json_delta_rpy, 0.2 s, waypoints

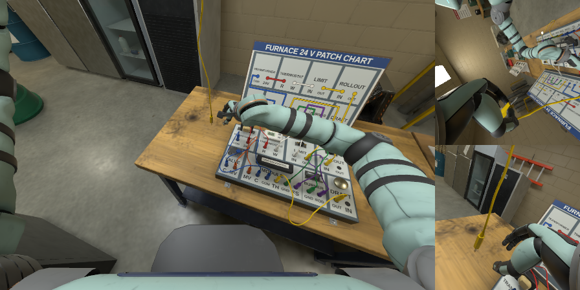R 541 -30 188, 17 35 -92, 99 -6 16, 32, tips 13 17 104, 20 62 105, 5 62 105. L 505 60 588, 72 -51 -47, 58 81 0, 3, tips 15 -28 90, 15 -48 92, 5 -38 52. Base. Head 0 49. Camera 113 0 587, 59 0 -80, 0 -100 0

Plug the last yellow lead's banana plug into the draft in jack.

{"right": {"position": {"x": 9.6, "y": 30.0, "z": -2.8}, "rotation": {"roll": 0.2, "pitch": -0.4, "yaw": -0.1}, "grip": 0.29, "thumb": {"thumb_x": 0.5, "thumb_y": 5.1, "thumb_z": -0.8}, "index": {"index_x": 0.0, "index_y": -1.7, "index_z": -0.4}, "middle": {"middle_x": 0.0, "middle_y": -3.0, "middle_z": -0.5}}, "left": {"position": {"x": 0.1, "y": 0.3, "z": 0.0}, "grip": 0.00, "thumb": {"thumb_x": 1.1, "thumb_y": -6.4, "thumb_z": -2.7}, "index": {"index_x": 0.6, "index_y": 5.8, "index_z": -3.0}, "middle": {"middle_x": 0.0, "middle_y": 0.0, "middle_z": -0.1}}, "base": {"forward": 0.2, "left": 0.2, "turn_left": 0.0}, "head": {"pan": 0.1, "tilt": -0.1}}
